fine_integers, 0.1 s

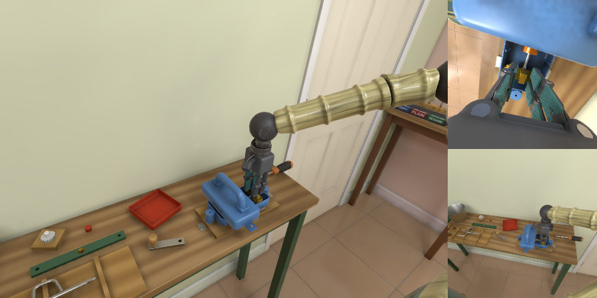R 649 -329 937, 0 -1 -100, 100 -5 0, 26. Base. Camera 191 196 1514, 65 -54 -53, -60 -80 7
64858,-32913,93716,22732,21619,-127,2636,0,0,0

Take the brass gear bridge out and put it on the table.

64795,-32910,93571,22738,21625,-124,838,21,0,-1
